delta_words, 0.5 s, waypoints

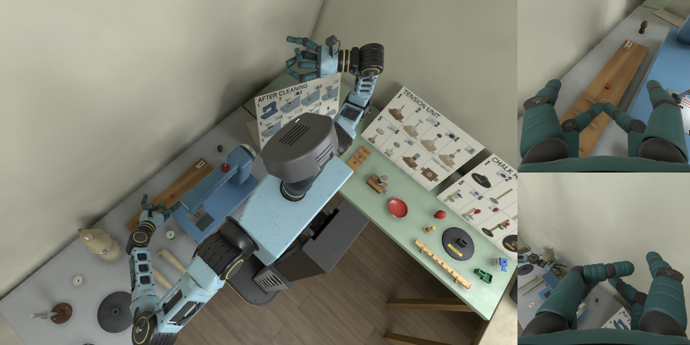R 167 670 625, -95 28 12, 9 -10 99, 25, tips 19 24 104, 19 66 131, -19 14 131, -19 -14 131. L -246 1193 346, 15 58 80, 98 -1 -18, 112, tips 19 66 131, 19 -66 131, -19 -7 130, -19 6 130. Base. Camera 1290, 11 92 38, 99 -12 0

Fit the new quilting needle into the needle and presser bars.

R right 0 tipaway 0 open 1t500500500m500501500r500500501 L right 28 up 2 near 74 tipnear 6 ccw 15 tipleft 1t500500500i500500501m500508496r500492497 B500500500
